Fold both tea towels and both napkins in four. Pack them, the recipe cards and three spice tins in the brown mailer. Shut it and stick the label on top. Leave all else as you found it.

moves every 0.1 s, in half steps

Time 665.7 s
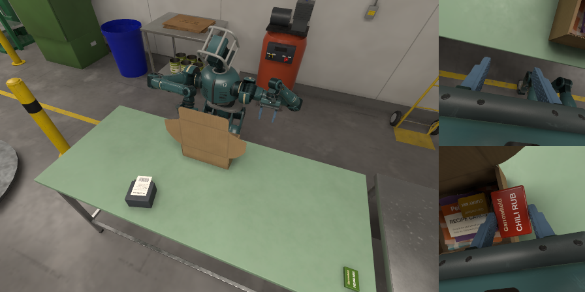C548 R459726485486593465407500536054e404686550 L577717496487593465407500536070e632718541

R600504465
R596506464
R593506463
R592510461
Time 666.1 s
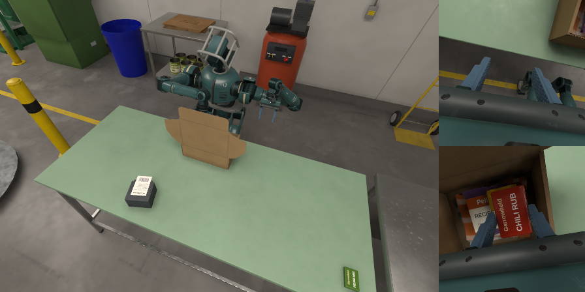C548 R479727478487593465407500536054e422685540 L577717496487593465407500536070e632718541

R594518459
R591534457
R585548459
R561556470498500501500
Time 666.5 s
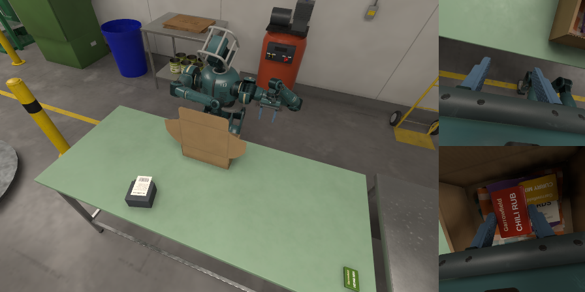C548 R498735470486593465407500536054e442688533 L577717496487593465407500536070e632718541

R534558482
R514554491
R505546496
R500526500
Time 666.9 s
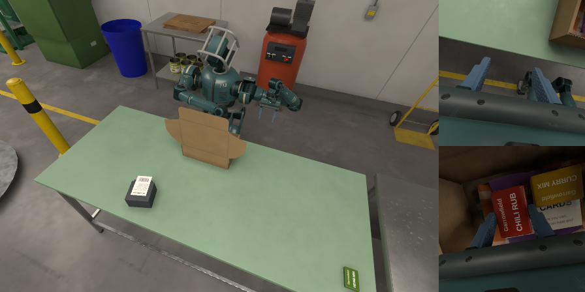C548 R501746468486593465407500536054e447694531 L577717496487593465407500536070e632718541

R498508501
hold
R500500500
hold
R500504500
R500510500
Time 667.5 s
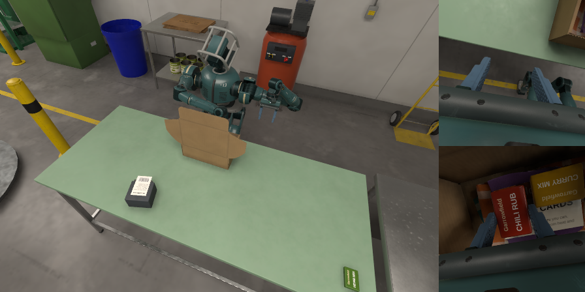C548 R501746468486593465407500536054e446695531 L577717496487593465407500536070e632718542

R500512500
R500512500
R500512500
R500510500
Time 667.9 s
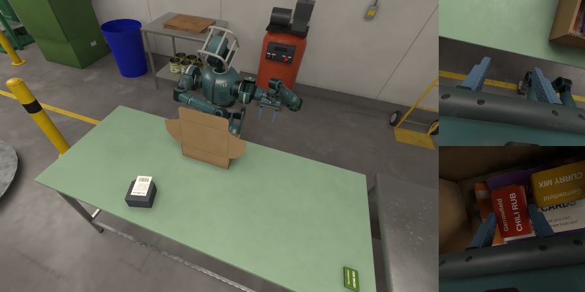C548 R501749468486593465407500536054e446696530 L577717496487593465407500536070e632718542

R500508500
R500508500
R500508500
R500506500
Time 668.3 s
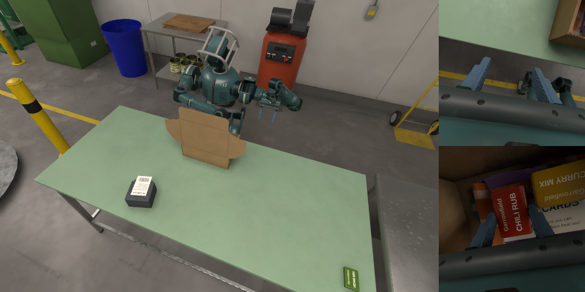C548 R501751468486592465407500536054e446697530 L577717496487593465407500536070e632718542

R500500500
R500498500
hold
hold
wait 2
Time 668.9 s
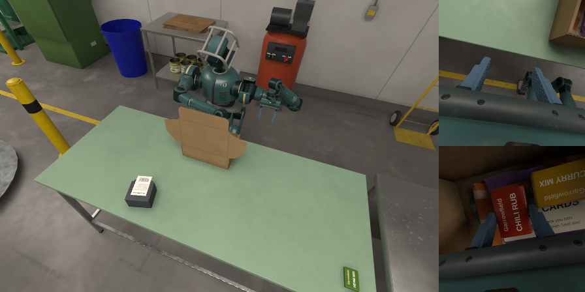C548 R501750468486593465407500536054e446697530 L577717496487593465407500536070e632718542

hold
R500500500500500500510
R500500500502500499507
hold
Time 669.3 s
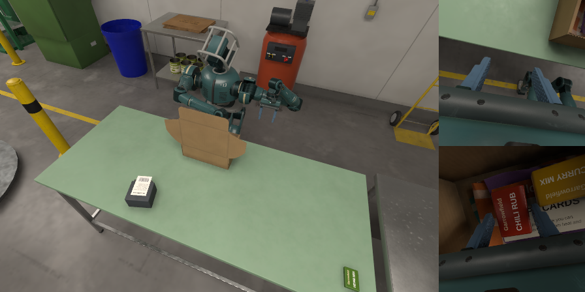C548 R500750468486593465407500536061e446697530 L577717496487593465407500536070e632718542

hold
hold
hold
hold
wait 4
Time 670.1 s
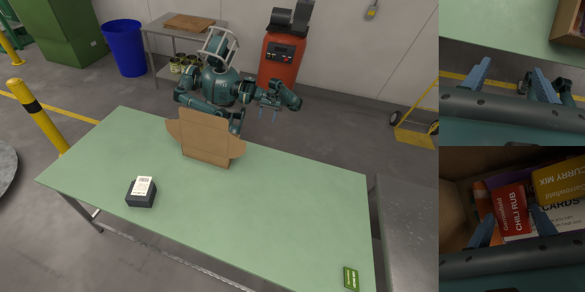C548 R501750468486593465407500536061e446697530 L577717496487593465407500536070e632718542

R501484502
R501466504
R503446508
R502434512
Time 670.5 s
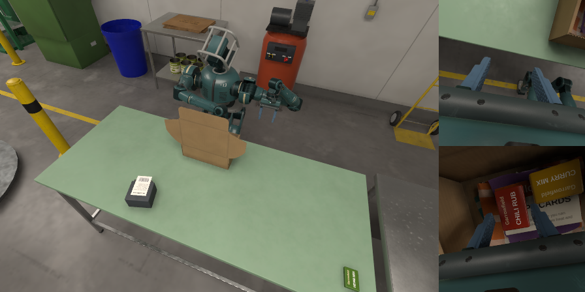C548 R501742469487593465407500536061e446694531 L577717496487593465407500536070e632718542

R499428515
R496432518
R495446517
R495464515
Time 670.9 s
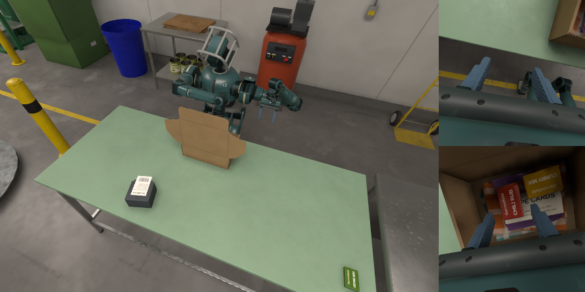C548 R500730472487593465407500536061e445686533 L577717496487593465407500536070e632718542

R496482508
hold
hold
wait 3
B499501499
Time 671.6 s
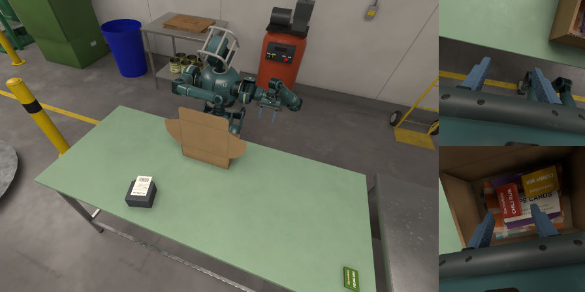C548 R500728473486593466407500536061e445685534 L577717496487593465407500536070e632718542

B499503498
B497505496
B496507495
B495509493
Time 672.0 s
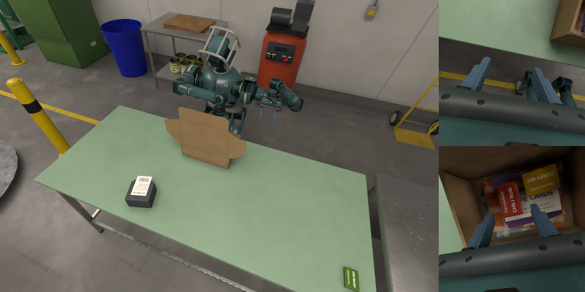C548 R501728474486593466407500537061e446685535 L578717496486593465407500537070e633718541

B494511491
B493513489
B492515488
B491517487
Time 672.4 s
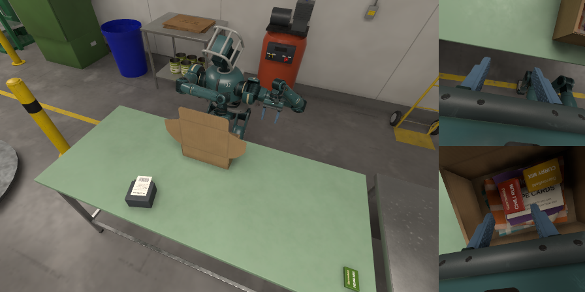C548 R503728475485593466408500540061e450685537 L581717495485593466408500540070e637718538

B490519485
B489520484
B488522482
B487524481
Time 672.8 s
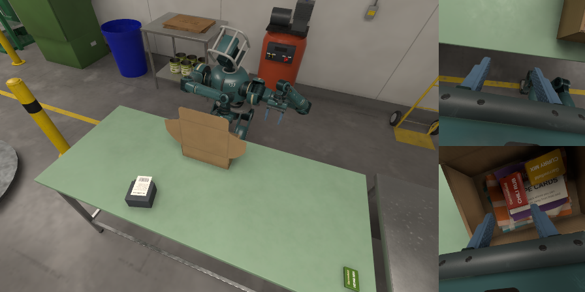C548 R507728476483593467410500544061e457685541 L586717492483593467410500544070e644718533

B486526479
B485528478
B484529477
B483531476
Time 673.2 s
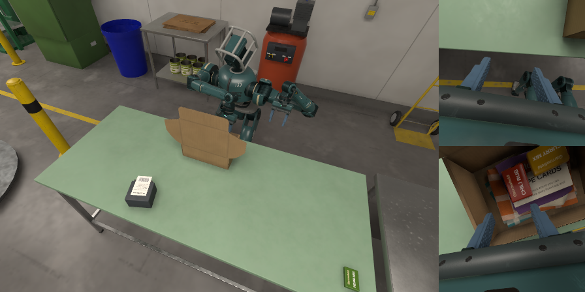C548 R512728478481593468413500550061e466685546 L592717489481593468413500550070e652718526

B483532475
B482534473
B482535472
B481536471
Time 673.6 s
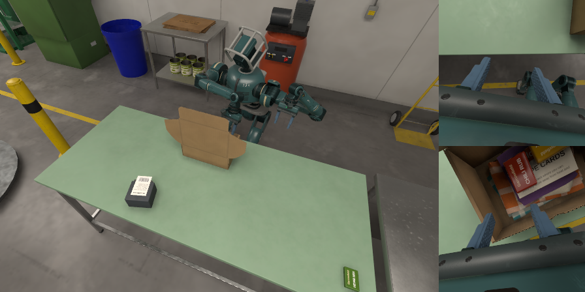C548 R519728480479593470418500557061e478685551 L599717485479593469417500556070e662718517

B480537471
B480538470
B479539469
B479541468
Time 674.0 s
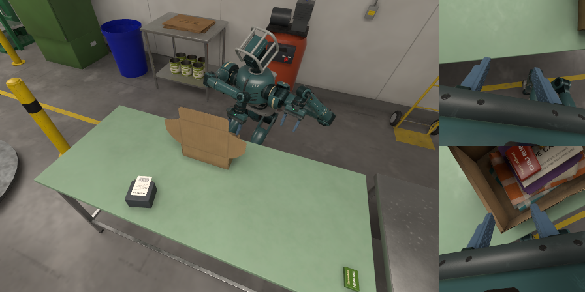C548 R526728482476593472423500564061e492685556 L607717479476593471423500563070e672718506

B479541468
B479542467
B478542467
B477542466
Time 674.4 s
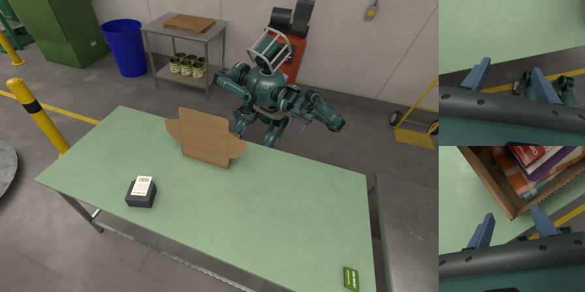C548 R535728482474593474429500571061e507685560 L615717472474593474429500570070e682718493

B477543466
B477543465
B478544466
B478544466
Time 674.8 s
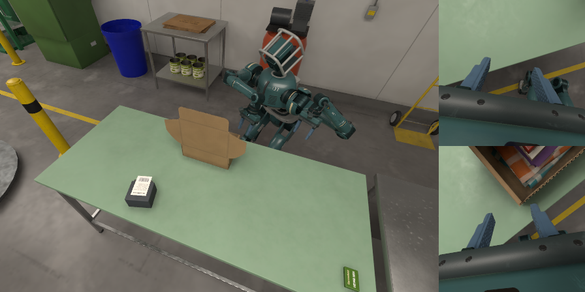C548 R543728482471593477437500577061e523685562 L622717464471593476436500577070e691718478

B477544466
B477543465
B477543465
B478543466
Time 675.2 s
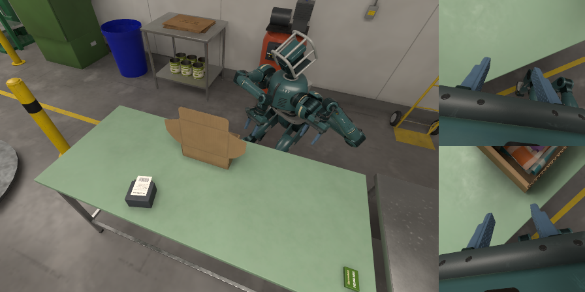C548 R552728482469593480445500583061e540685563 L628717456469593480445500583070e698718463

B478542467
B478542468
B478541468
B479541468
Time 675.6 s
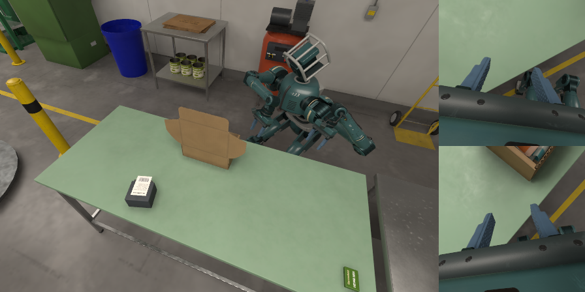C548 R561728480467593483453500588061e556685562 L634717447467593483453500588070e704718447

B479540468
B480539469
B480538470
B481537471
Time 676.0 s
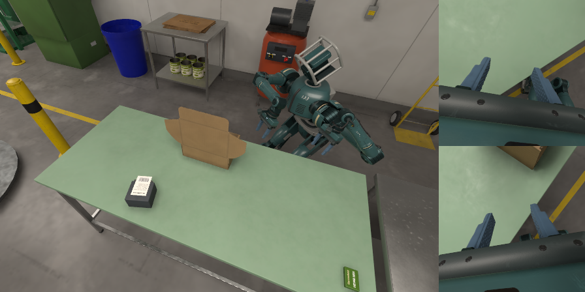C548 R568728478466593486461500592061e571685560 L638717438466593486461500592070e708718432

B481535472
B482534473
B482533473
B483532475
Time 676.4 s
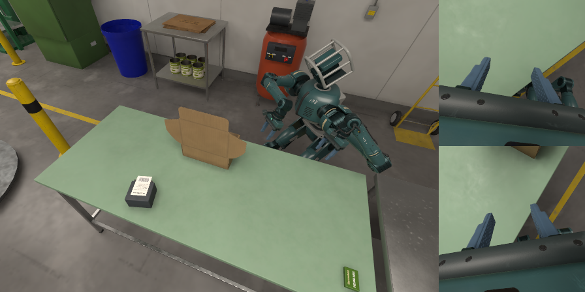C548 R574728475465593488468500595061e584685557 L641717431465593488468500595070e711718419

B484530476
B485529477
B486527479
B486525480
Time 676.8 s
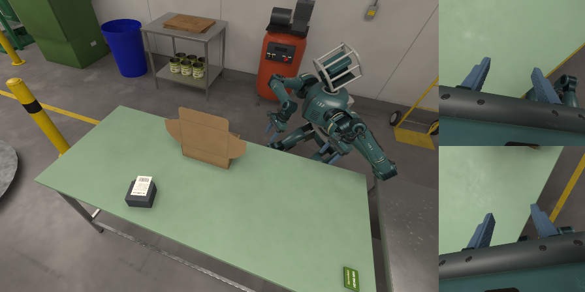C548 R579728473464593491474500597061e595685553 L643717424464593491474500597070e712718407

B487523481
B488522482
B489520484
B490518486
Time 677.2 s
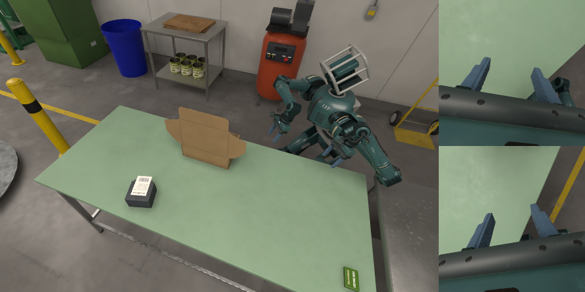C548 R583728471464593493479500598061e603685550 L645717419464593492479500598070e712718398

B491516487
B492514489
B493512490
B495510492
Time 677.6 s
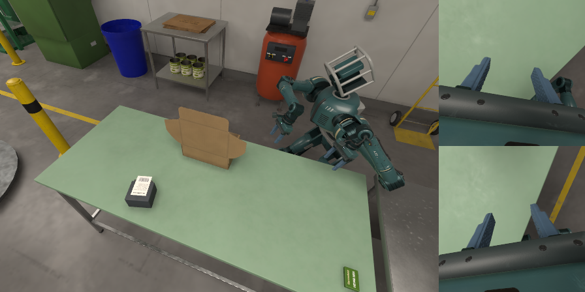C548 R586728469463593494482500598061e608685548 L645717415463593494482500598070e712718393

B496508494
B497506495
B497504497
hold
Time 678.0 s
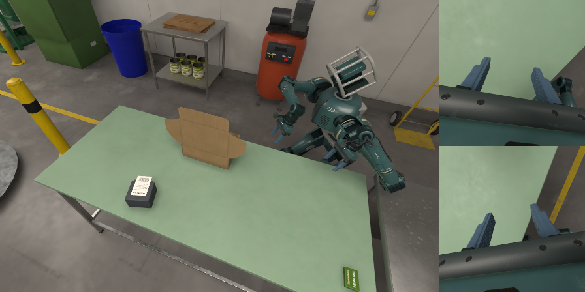C548 R586728469463593494483500599061e610685547 L646717414463593494483500599070e712718390

hold
hold
L507502478500494500506e518504504
L515506452499486503500e533516510
